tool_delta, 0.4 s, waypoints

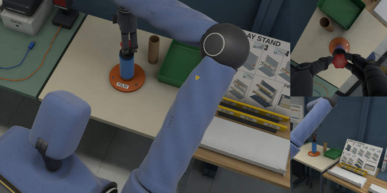R -37 1222 1018, 0 100 1, 22 1 -98, 32, tips 0 -28 176, 15 25 177, -15 28 177. Camera 1445, 2 84 54, 100 -2 0

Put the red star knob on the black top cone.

R500500502499500591485t500519493i500488496m500483495
